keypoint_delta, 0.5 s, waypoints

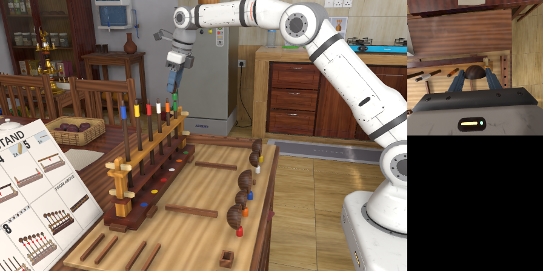R -103 263 1133, -25 96 10, 28 -2 96, 48. Base. Camera 542, 0 36 93, 100 1 0

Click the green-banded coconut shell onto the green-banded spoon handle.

R500505499496500487504499516 B500500500
